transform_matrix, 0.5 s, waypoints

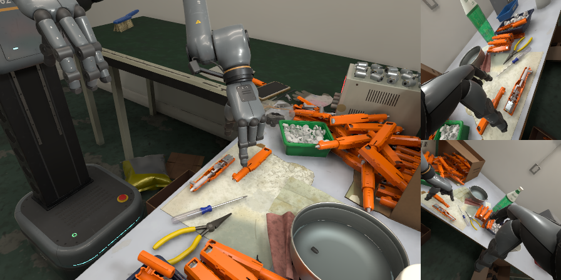R 559 -175 1036, 0 0 -100, 100 0 0, 96, tips 17 -13 122, 29 106 123, 6 107 125, -18 107 121. L 716 73 818, 1 -1 -100, -82 57 -1, 69, tips 17 13 122, 29 -101 125, 6 -44 75, -13 -40 67. Camera 956 -388 1192, -46 67 -57, 82 58 2
right matrix: 0.000 1.000 0.000 0.559 1.000 0.000 0.000 -0.175 0.000 0.000 -1.000 1.036; gripper: 0.096; thumb: 0.017 -0.013 0.122; index: 0.029 0.106 0.123; middle: 0.006 0.107 0.125; ring: -0.018 0.107 0.121
left matrix: -0.567 -0.823 0.010 0.716 -0.823 0.567 -0.008 0.073 0.001 -0.013 -1.000 0.818; gripper: 0.069; thumb: 0.017 0.013 0.122; index: 0.029 -0.101 0.125; middle: 0.006 -0.044 0.075; ring: -0.013 -0.040 0.067

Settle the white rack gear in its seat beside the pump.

left matrix: -0.395 -0.919 -0.007 0.709 -0.919 0.395 0.004 0.063 -0.001 0.008 -1.000 0.818; gripper: 0.040; thumb: 0.017 -0.010 0.124; index: 0.027 -0.083 0.125; middle: 0.006 -0.043 0.074; ring: -0.013 -0.041 0.066
